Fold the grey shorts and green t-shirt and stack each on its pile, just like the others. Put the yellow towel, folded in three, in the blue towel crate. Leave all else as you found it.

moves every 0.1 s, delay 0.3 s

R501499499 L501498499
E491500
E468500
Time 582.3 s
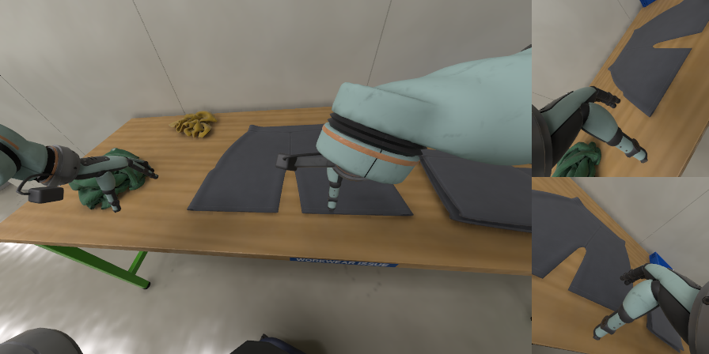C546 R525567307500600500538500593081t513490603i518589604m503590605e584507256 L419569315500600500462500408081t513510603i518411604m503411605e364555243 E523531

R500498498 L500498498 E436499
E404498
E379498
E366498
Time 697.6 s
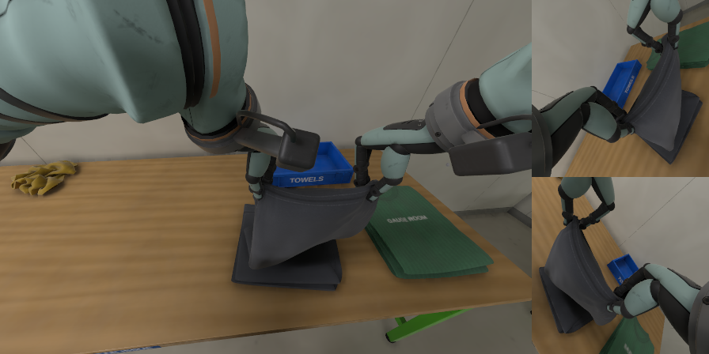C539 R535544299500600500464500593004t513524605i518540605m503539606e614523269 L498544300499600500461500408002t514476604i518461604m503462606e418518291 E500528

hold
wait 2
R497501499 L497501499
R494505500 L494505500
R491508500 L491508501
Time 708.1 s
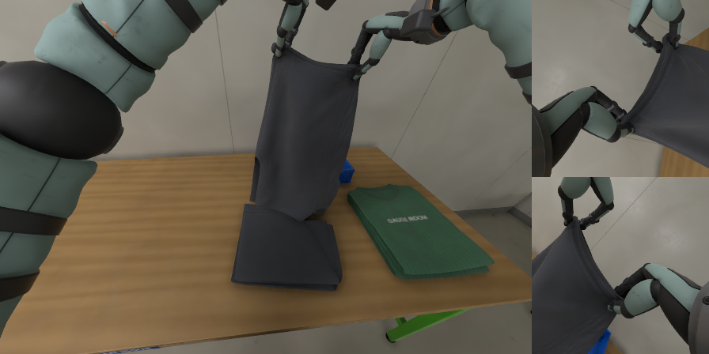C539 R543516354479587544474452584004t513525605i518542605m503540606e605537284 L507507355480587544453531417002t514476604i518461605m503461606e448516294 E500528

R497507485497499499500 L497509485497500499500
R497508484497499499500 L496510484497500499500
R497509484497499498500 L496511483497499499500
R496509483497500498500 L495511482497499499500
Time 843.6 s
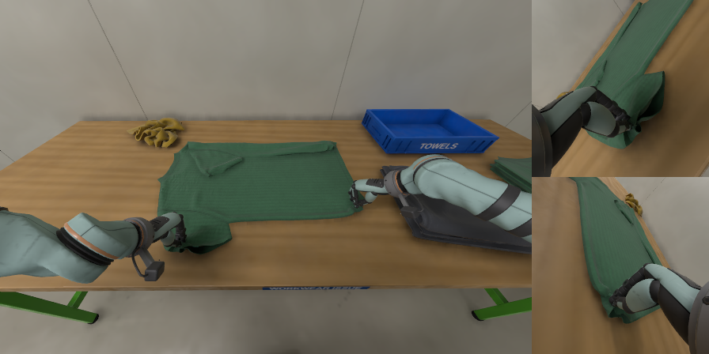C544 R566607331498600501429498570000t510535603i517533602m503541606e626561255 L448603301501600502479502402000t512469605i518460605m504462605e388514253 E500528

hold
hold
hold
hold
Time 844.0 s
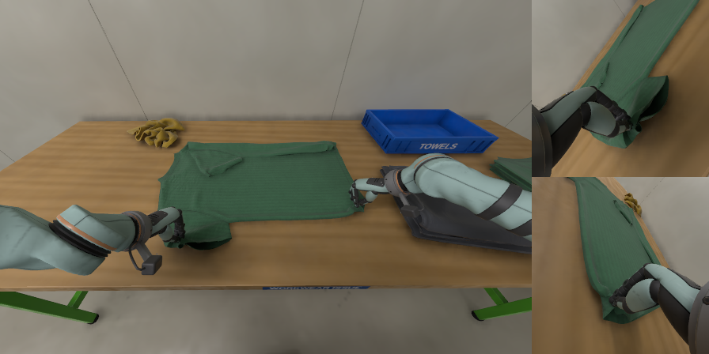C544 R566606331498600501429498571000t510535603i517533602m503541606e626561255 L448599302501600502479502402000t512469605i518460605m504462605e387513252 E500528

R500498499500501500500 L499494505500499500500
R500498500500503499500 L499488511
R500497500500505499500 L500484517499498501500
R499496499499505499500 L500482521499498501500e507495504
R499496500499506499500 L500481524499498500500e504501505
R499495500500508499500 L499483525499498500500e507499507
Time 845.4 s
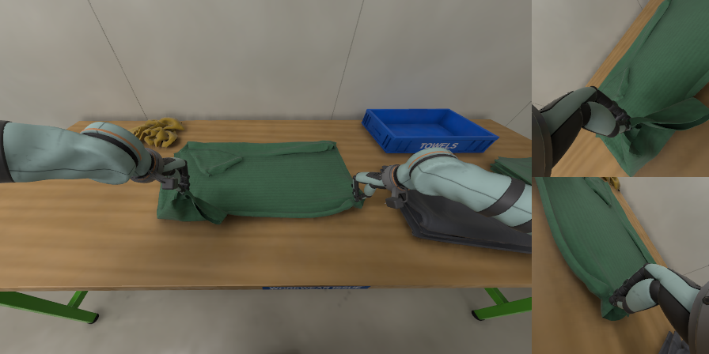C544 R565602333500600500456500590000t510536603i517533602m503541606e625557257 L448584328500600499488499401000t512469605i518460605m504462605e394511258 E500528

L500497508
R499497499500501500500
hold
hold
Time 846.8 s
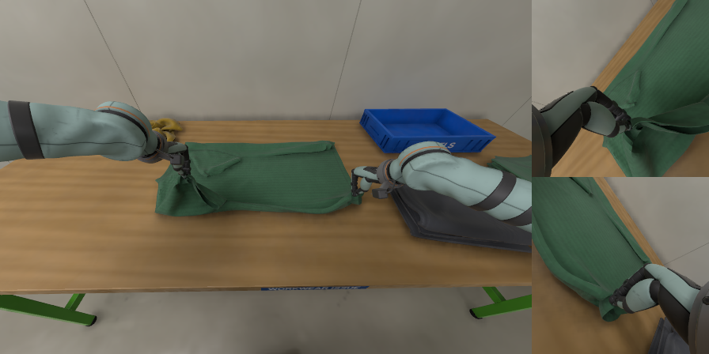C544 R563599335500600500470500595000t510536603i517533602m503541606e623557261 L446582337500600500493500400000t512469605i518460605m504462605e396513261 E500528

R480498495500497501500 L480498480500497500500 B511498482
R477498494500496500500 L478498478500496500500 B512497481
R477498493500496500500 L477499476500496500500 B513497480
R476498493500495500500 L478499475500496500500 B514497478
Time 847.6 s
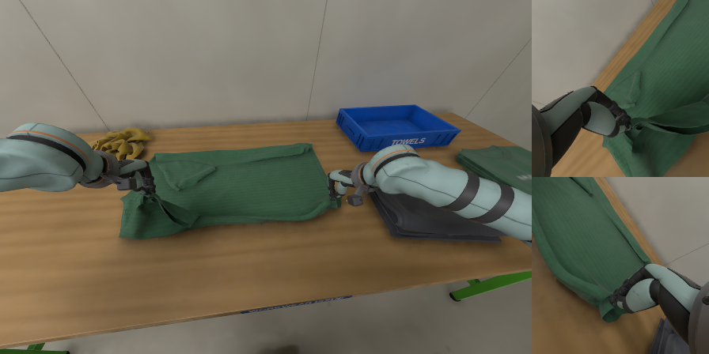C544 R546599331500600500460500592000t510536603i517533602m503541606e617560268 L428582320500600501505501400000t512469605i518460605m504462605e380517243 E500528

R479499492500496500500 L482498475499496500500 B513498480
R480499491500496500500 L483498476499496500500 B512498481
R482498492500496500500 L484499479500496500500 B511497483
R485498493500497500500 L487499481500497500500e494514481 B509497485
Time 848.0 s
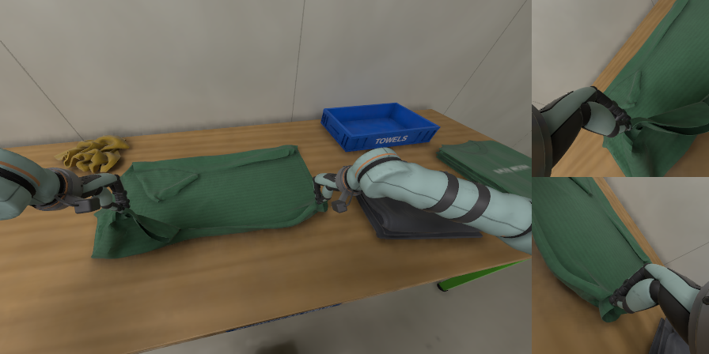C544 R535599328500600500454500589000t510536603i517533602m503541606e612562273 L419582309500600501511501401000t512469605i518460605m504462605e371526230 E500528

R488499494500498500500 L491498484499498501500 B508498488
R491498494501498500500 L493498487499498501500 B506499490
R493498496 L494498491 B504499493
R496498497 L497498494500499500500 B503500496
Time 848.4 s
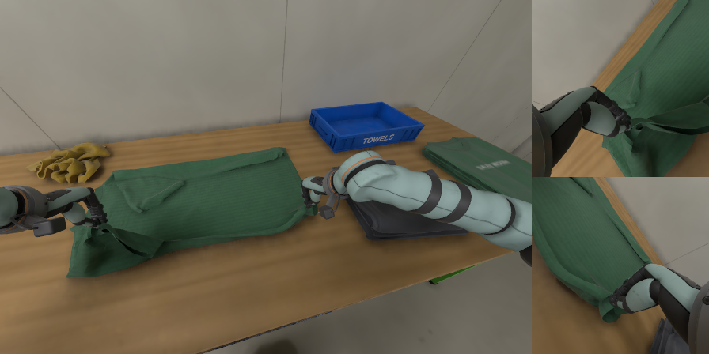C544 R528599325500600500450500586000t510536603i517533602m503541606e608564277 L412582300500600500516500401000t512469605i518460605m504462605e366535220 E500528

L499498497
hold
hold
hold
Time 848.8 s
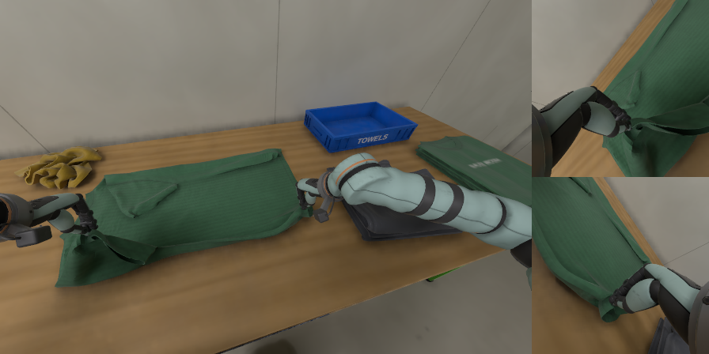C544 R525599324500600500448500586000t510536603i517533602m503541606e607564278 L410582297500600500518500402000t512469605i518460605m504462605e366539217 E500528

hold
hold
hold
hold
hold
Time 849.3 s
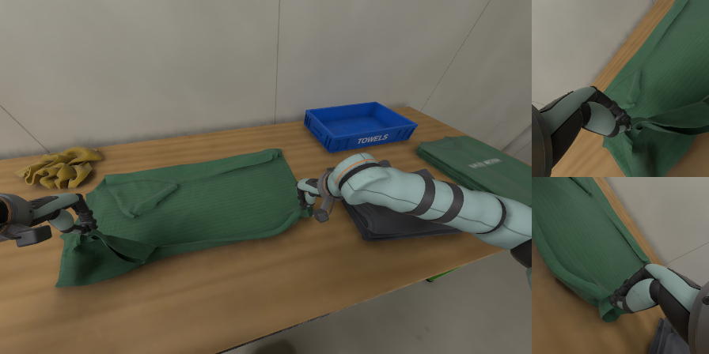C544 R525599324500600500448500586000t510536603i517533602m503541606e607564279 L410582297500600500518500402000t512469605i518460605m504462605e366539217 E500528

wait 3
R500497500500503500500 L500497502
R500495502500506500500 L499496506500499500500
R499494503500507500500 L498496510500498500500
R499493504500509500500 L498497512
R499493505500511500500 L498497514501498500500
R499493506501512500500 L497496516501498500500
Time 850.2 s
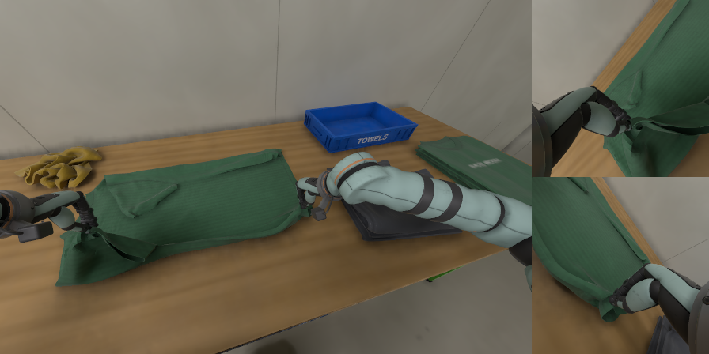C544 R525599325500600500452500588000t510536603i517533602m503541606e606564279 L410581299500600500519500402000t512469605i518460605m504462605e366538218 E500528

R498493507501513500500 L496497518500498500500
R498494507500513500500 L496498519500497500500
R498496508500513500500 L495498520501497500500
R498498509500513500500 L495499521501497500500
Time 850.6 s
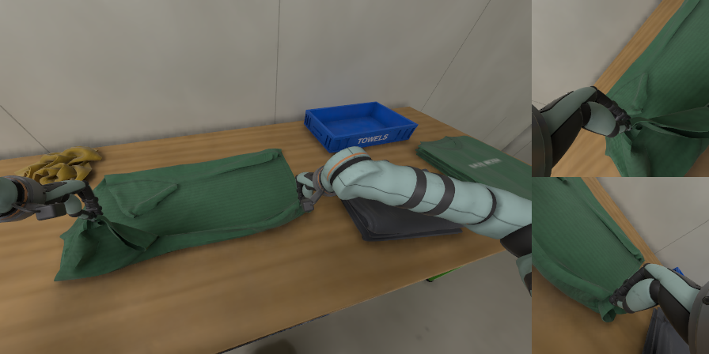C544 R524596327500600500467500594000t510537603i517533602m503541606e603561282 L409581306500600500522500402000t512469605i518460605m504462605e367533223 E500528

R498499509500513500500 L495501521501496500500
R498499509501513500500 L494504522501496501500
R497499510501513500500 L494506523501496501500
R497499511500513500500 L495508523500496500500
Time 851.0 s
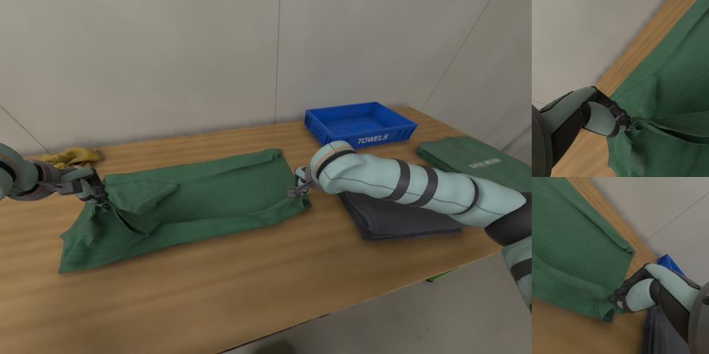C544 R523595331500600500487500599000t510537603i517533602m503541606e598559286 L406581315500600500526500403000t513469605i518460605m504462605e370528230 E500528

R498499511500513500500 L495510523500496500500
R497500510500513500500 L495511522501496500500
R497501510501513500500 L495511521501496500500
R498503509501513500500 L495512519501496500500e514499523
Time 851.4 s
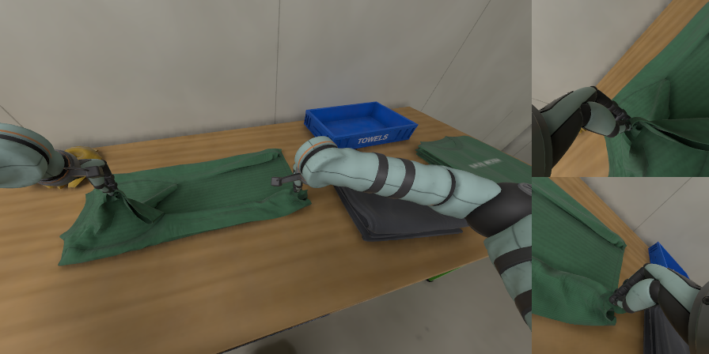C544 R521595336500600500507500600000t510537603i517533602m503541606e591557290 L403584326500600500532500405000t513469605i518460605m504462605e376522239 E500528

R498504508500511500500 L496512517501497500500e512504522
R498504507500509500500 L497512515501497500500
R498503506501508500500 L498510512
R499503504501507500500 L499508508500498501500
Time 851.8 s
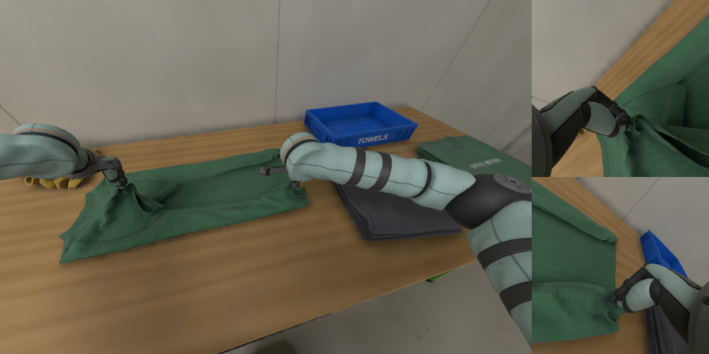C544 R520597341500600500527500596000t510537603i517534602m503541606e585556292 L401591336500600500538500407000t513469605i518460605m504462605e382519249 E500528

L499504504
R500499499
L501498498501500500500
R501498499
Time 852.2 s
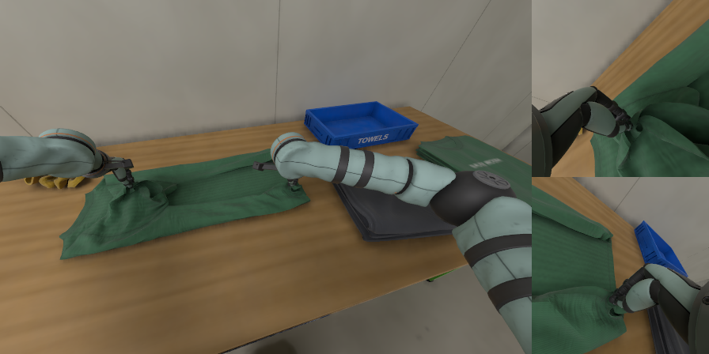C545 R519599344500600500539500592000t510537603i517534602m503541606e580556294 L399596341500600500541500409000t513469605i518460605m504462605e386520255 E500528

hold
hold
hold
hold
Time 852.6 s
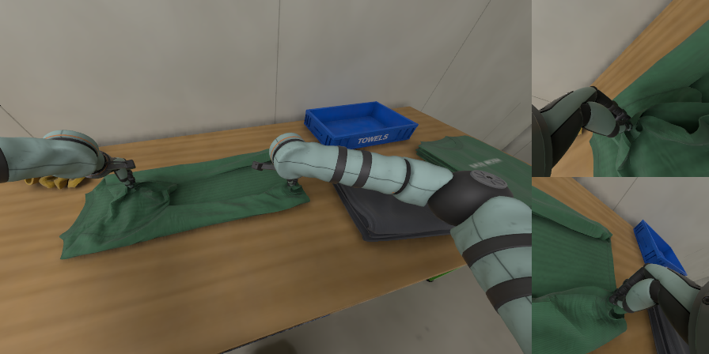C544 R519599345500600501540499592000t510537603i517534602m503541606e579556294 L399597342500600500542500409000t513469605i518460605m504462605e386521256 E500528

L502497499
R502498498
L502497498
hold
L501498499
hold
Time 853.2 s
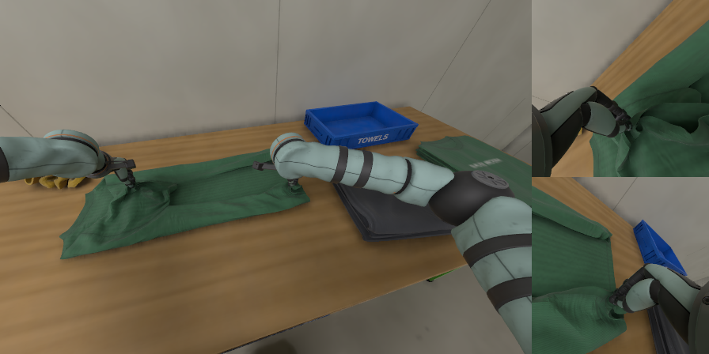C544 R519599345500600501540499592000t510537603i517534602m503541606e580556294 L399596342500600500542500409000t513469605i518460605m504462605e386520256 E500528

hold
R499499504 L500499503
R498499509 L499499508
R498499513499501500500 L498501511
R497500514 L497503512
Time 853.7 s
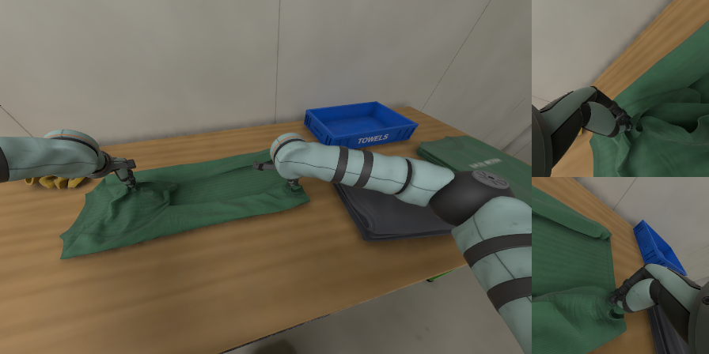C544 R519599345500600500540499592000t510537603i517534602m503541606e580556294 L399596342500600500542500409000t513469605i518460605m504462605e386520256 E500528

R497501513 L497504513500500500500
R498502512 L498504512
R498503510 L499504510
R499504507 L499503509
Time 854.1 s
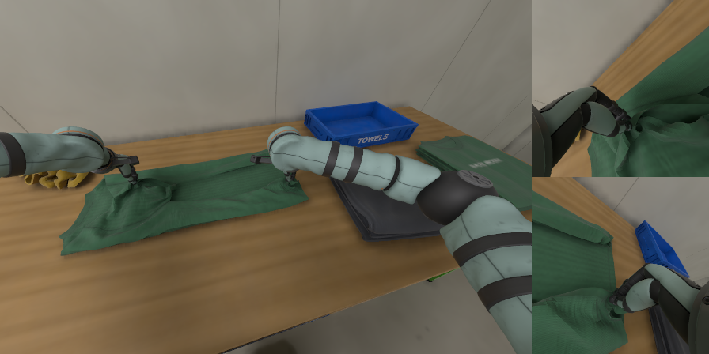C545 R517600351500600499540501591000t510537603i517534602m503541606e576557295 L398598348500600500542500409000t513469605i518460605m504462605e389521260 E500528

L499501504
L501499500
hold
hold
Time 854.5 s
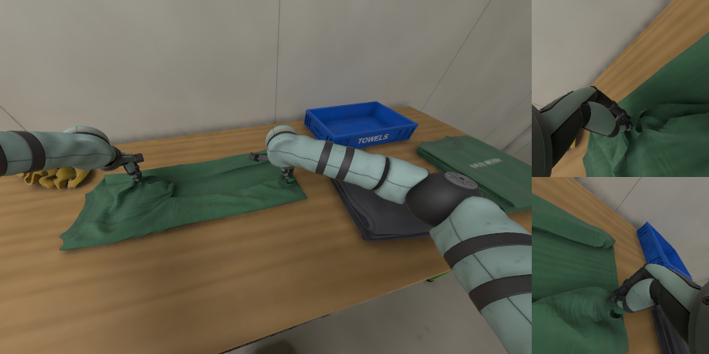C545 R516602355500600499540501592000t510537603i517534602m503541606e572558295 L397601353500600500542500409000t513469605i518460605m504462605e393524264 E500528

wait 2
Rt506523487 Li497519490m501510494
Rt505514493i499496497m500497496 Lt502480491i499510495m500502497
Rt503494500i502516504m500511499 Lt501500498i500490501m500486500
Rt502478502i501525503m500523501 Lt500515500i499478501m500480500
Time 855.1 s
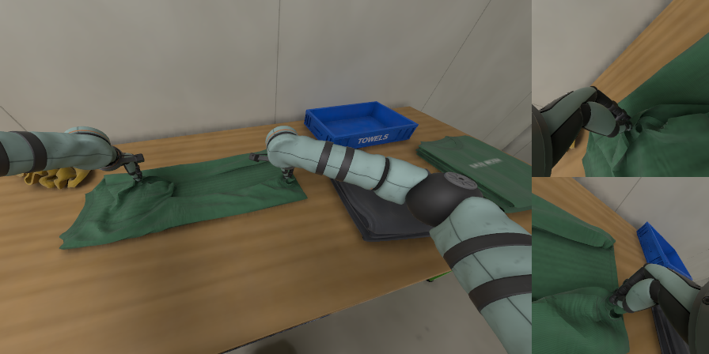C545 R516602355500600499540500592000t510537603i517534602m503541606e572559295 L397601353500600500542500409000t513469605i518460605m504462605e393524265 E500528

Rt501474503i500525503m501519500 Lt499519501i496477500m500477501
Ri499517501m501514500 Lm500485500
Rt500492500i499509500m500505499 Lt500508500
Rm500501500 Lt500502500i500498500
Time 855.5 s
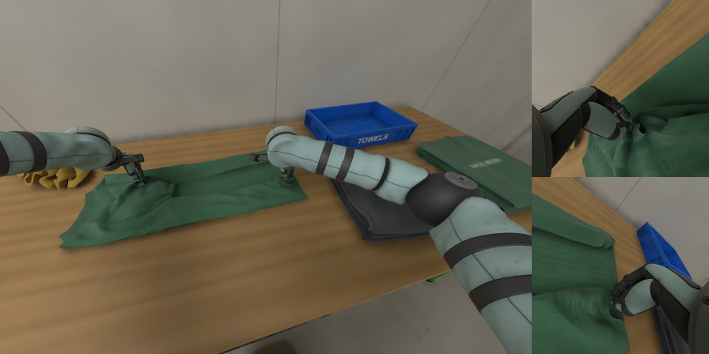C545 R516602355500600499540500592002t512533603i520545605m503551606e572559295 L397601353500600500542500409005t513470603i520452606m503451605e393524265 E500528

hold
hold
Li500501500
hold
hold
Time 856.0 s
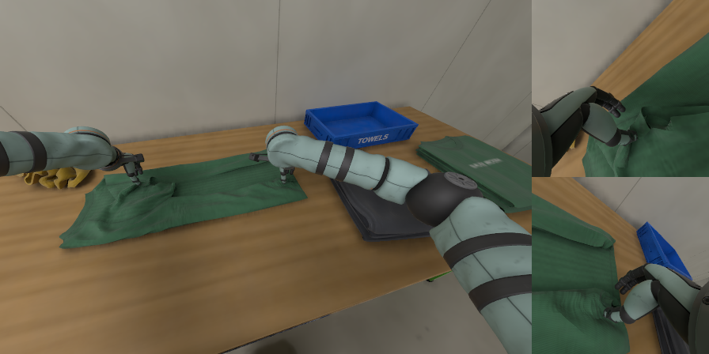C545 R516602355500600499540500591036t512515604i518563606m504564606e572559295 L397601353500600500542500409036t512485605i518436605m503436605e393524265 E500528

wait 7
R501488501500497501500 L500488498500501500500
R501478502501495501500 L500478498500503500500
R502474501501492500500 L499473497500504500500
R504473500500489500500 L498473496500504500500
R506474500500487500500 L496473494500505500500
R508477499500485500500 L493474492500506500500
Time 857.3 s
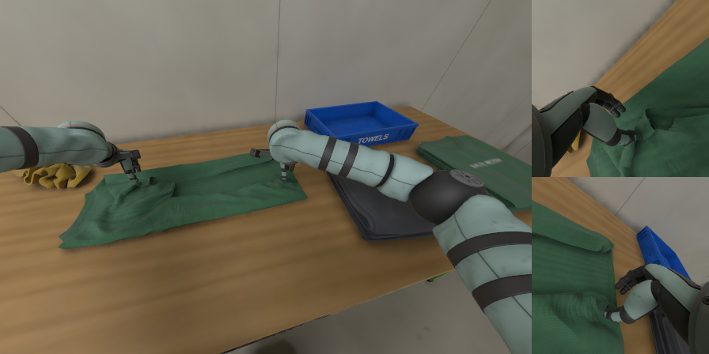C545 R517599356500600500538501593036t512515604i518563606m504564606e573557295 L397598352500600500540500409036t512485605i518437605m503436605e392522263 E500528

R510479498500485500500 L491477489500506501500
R512481497500485501500 L490478486500506501500
R514483497500484501500 L488480482500506500500
R516485496501484500500 L485483480500506500500
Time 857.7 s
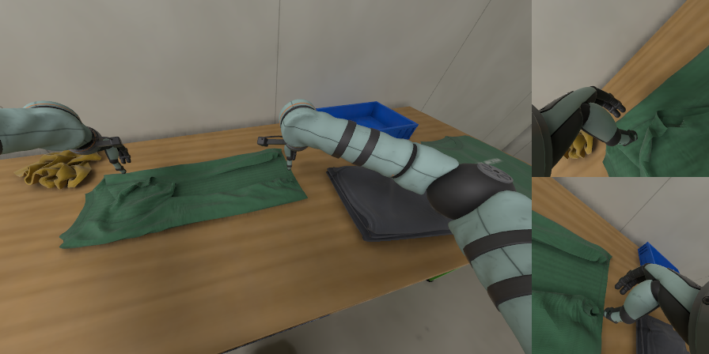C545 R519587357500600500518500598036t512515604i518563606m504564606e579553294 L394585351500600500532500405036t512485605i518437605m503436605e388520257 E500528

R517488494500485500500 L484486479500506500500
R518491493500487500500 L484489478499505500500
R516494494500489500500 L485493480499504500500
R513497494500491500500 L489496484500504500500
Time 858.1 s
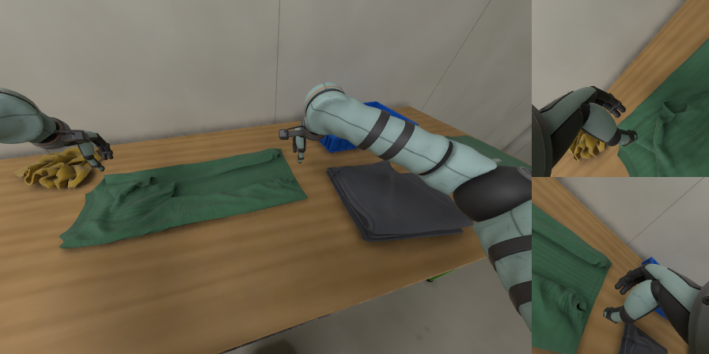C544 R524580356500600501493499600036t512515604i518563606m504564606e588552291 L388577344500600500524500403036t512485605i518437605m503436605e381520248 E500528

R508498496500495500500 L494498491
hold
hold
hold
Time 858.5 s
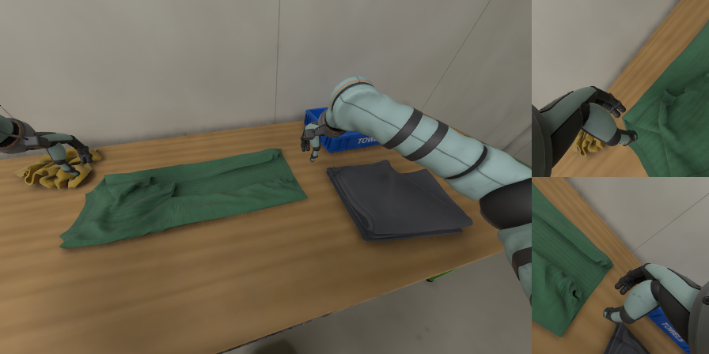C544 R531577353500600501476499597036t512515604i518563606m504564606e595553288 L381575336500600500516500401036t512485605i518437605m503436605e375523239 E500528

L501498498
L500497497
L496495497501499501500
L491491496
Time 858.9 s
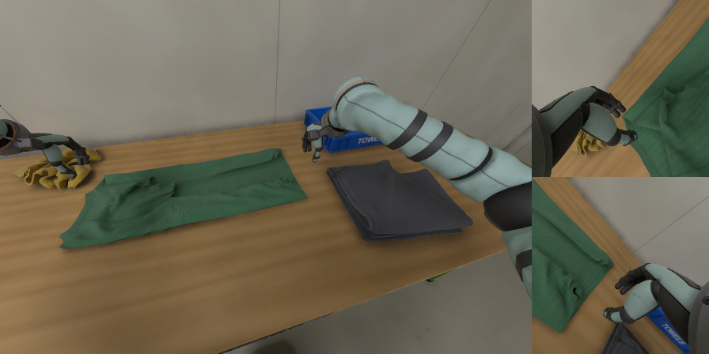C544 R531577353500600500475500597036t512515604i518563606m504564606e596553287 L381575335500600500516500401036t512485605i518437605m503436605e375524238 E500528

L486489494501498501500
L481487492502497502500
L478486490502497502500
L476487488502497501500
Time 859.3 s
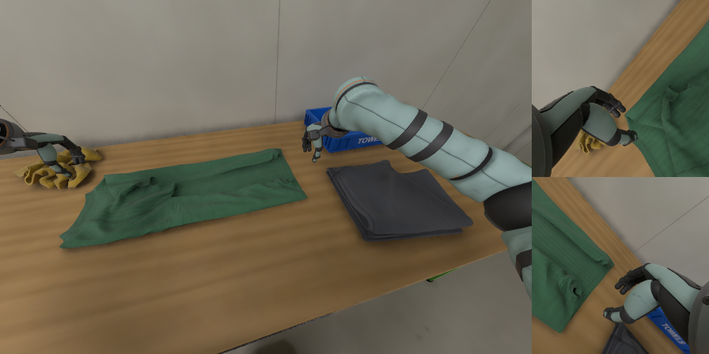C544 R531577353500600500475500597036t512515604i518563606m504564606e596553287 L378573334499600501517501401036t512485605i518437605m503436605e374524237 E500528

L476490487502496500500
L477494488502497500500
L480498489502498499500e492513493
L484503491501499497500e492520497
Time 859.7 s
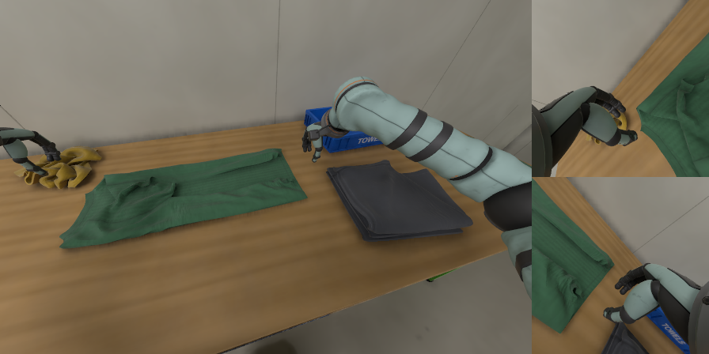C544 R531577353500600500475500597036t512515604i518563606m504564606e596553287 L368568331497600503521504402036t512485605i518437605m503436605e371527232 E500528

L490508496500501496500e493523502
L499511501500503496500e495522508
R501499499 L509512505499506496500e497522512
L518513511499508496500e499522519
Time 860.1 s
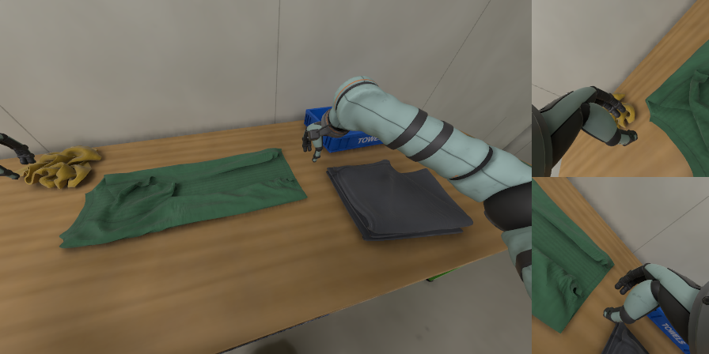C545 R531577353500600500475500597036t512515604i518563606m504564606e596553288 L359568326500600506525506403036t512485605i518437605m503436605e368534227 E500528

L526512516499510497500e501521524
Re499502502 L532509520499512498500e504520528
L537506523499513499500e507518532
L541500524500513500500e509512533
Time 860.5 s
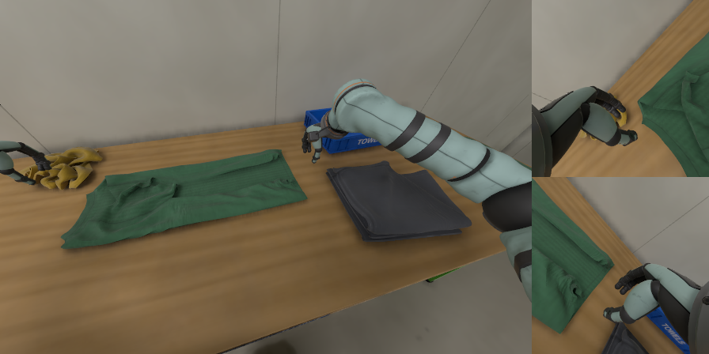C544 R532578354500600500475499597036t512515604i518563606m504564606e596553288 L362576330507600504517503402036t512485605i518437605m503436605e366545233 E500528

L543496523500514501500e512508534
L542492520500514502500e513504533
L540489518501512503500e513500529
L536490515501511504500e513499527
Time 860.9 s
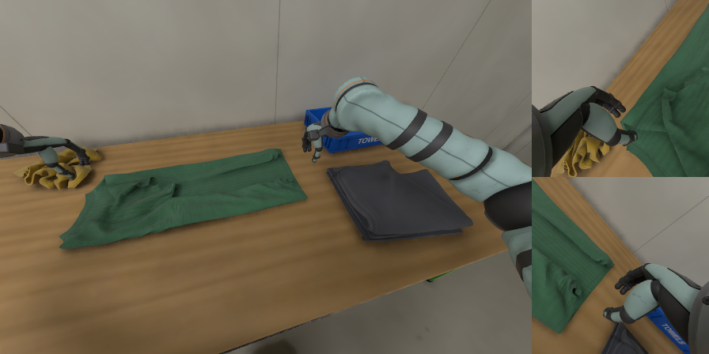C544 R531577353500600500475500597036t512515604i518563606m504564606e596553287 L375578339509600501500501400036t512485605i518437605m503436605e369550244 E500528

L530488512501509504500e512496522
L524489508501507503500e510496517
L517491505501505502500e508498513
L510494502501503501500e505500508
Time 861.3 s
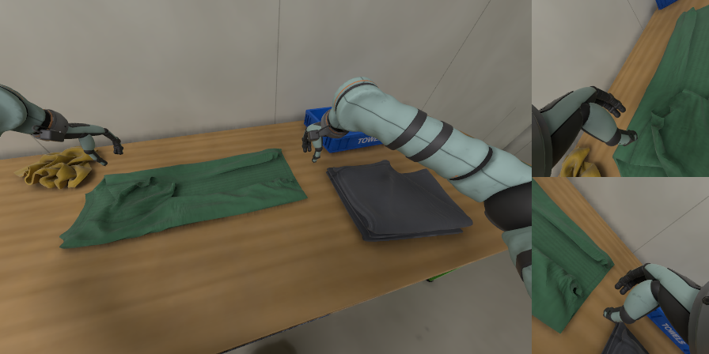C544 R531577353500600500475500597036t512515604i518563606m504564606e596553287 L395575349504600499478500402036t512485605i518437605m503436605e374550257 E500528

L504497500
L501498499
hold
hold
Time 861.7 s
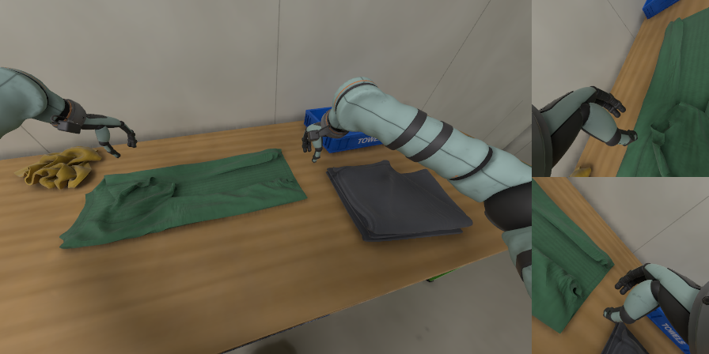C544 R531577353500600500475500597036t512515604i518563606m504564606e596553287 L402572352500600500470500404036t512485605i518437605m503436605e377548261 E500528

B500501499
B498507498
B494516495
B491525492
B489534489
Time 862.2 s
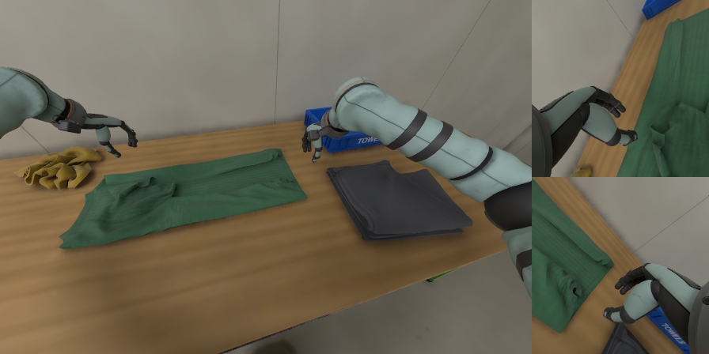C544 R531577353500600500475499597036t512515604i518563606m504564606e596553287 L402572352500600500470500405036t512485605i518437605m503436605e377548261 E500528

B486542486
B483548484
B482553482
B481558481
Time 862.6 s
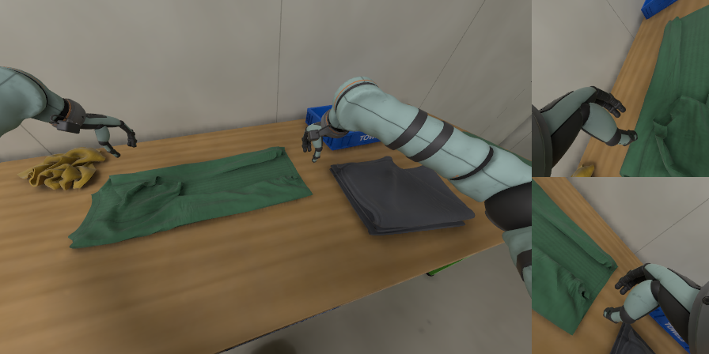C544 R531577353499600501475499597036t512515604i518563606m504564606e595552287 L402572352500600500470500404036t512485605i518437605m503436605e376548261 E500528

B480561480
B479563480
B479563479
B480562480
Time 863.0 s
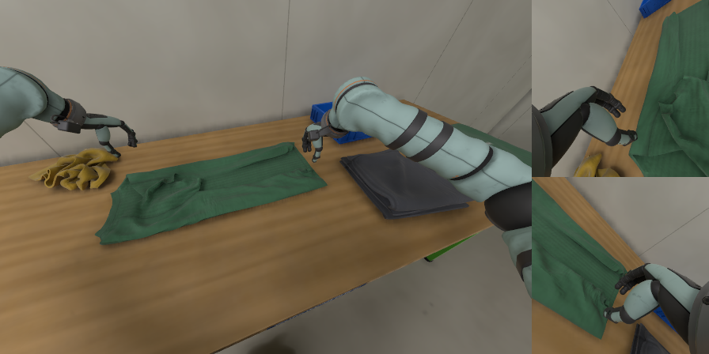C544 R531577353499600500475499597036t512515604i518563606m504564606e595553287 L402572352500600500470500404036t512485605i518437605m503436605e376548261 E500528

B481559481
B482555482
B483550483
B485543486
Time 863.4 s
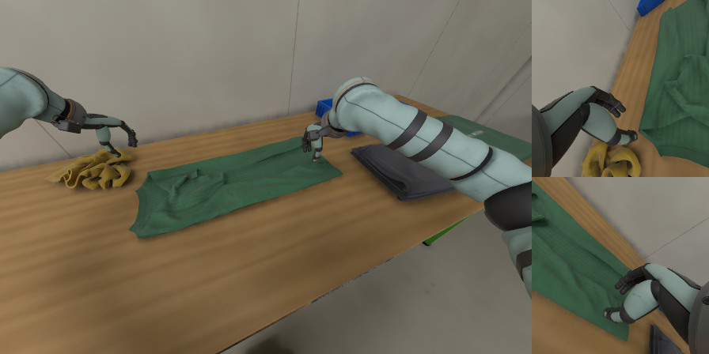C544 R531577353500600501475499597036t512515604i518563606m504564606e596553288 L402572352500600500470500404036t512485605i518437605m503436605e377548262 E500528

B488535488
B491527491
B494519494
B497509497
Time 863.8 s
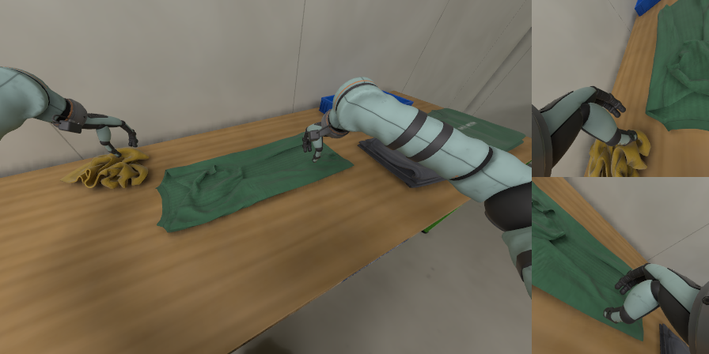C544 R532577353500600500475500597036t512515604i518563606m504564606e597553287 L403573352500600500470500405036t512485605i518437605m503436605e378548262 E500528

hold
hold
hold
hold
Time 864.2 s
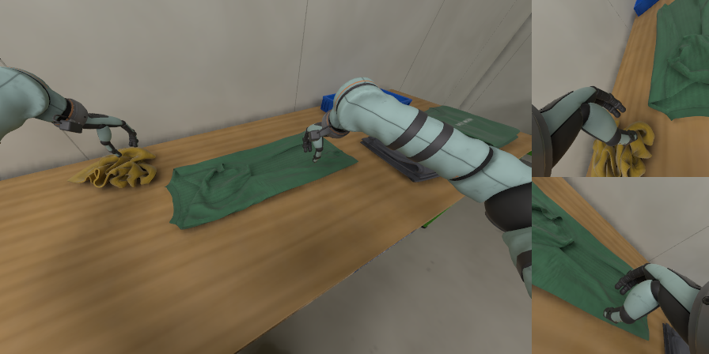C544 R532577353500600500475500597036t512515604i518563606m504564606e597553287 L403573352500600500470500405036t512485605i518437605m503436605e378548262 E500528

R497498498t500501500i500499500m500499500 L499499498t500499500
R490498494t500503500i500498500 L502498500500501500500t500498500i500501500
R481499491500501500500t501511499i499493499m500496499 L505498501500502500500t501491498i500505499m500502499
R473499488t500502500i500498500m500499500 L507499502501502500500t500497500i500502500m500502500
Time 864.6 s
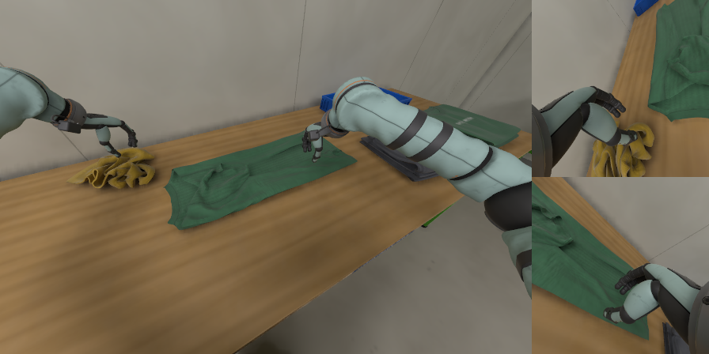C544 R531577353500600500475499597036t512515604i518563606m504564606e596553287 L402572352500600500470500404036t512485605i518437605m503436605e377548261 E500528

R466499485500501500500t501509499i500493499m500495499 L508500503501502500500t500495499i500503500
R460499483500502500500t500497500i500501500m500499500 L509500504501503500500t501488497i500508498m500504499
R456499482 L509501504501504500500t500501500i500501500m500500501
R455500481501501500500 L510503505500504500500t500505501i500498501m500501501
